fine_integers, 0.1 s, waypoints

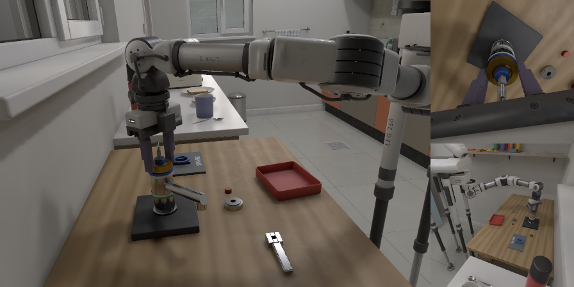R 845 -180 136, 0 0 -100, -90 -43 0, 48. Base. Camera 1010 450 413, -40 -85 -35, -89 44 -5
84518,-17953,13588,-26549,16766,28,4791,0,0,0

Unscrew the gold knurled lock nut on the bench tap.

84515,-17950,13563,-26500,16842,24,5791,-8,-10,-2
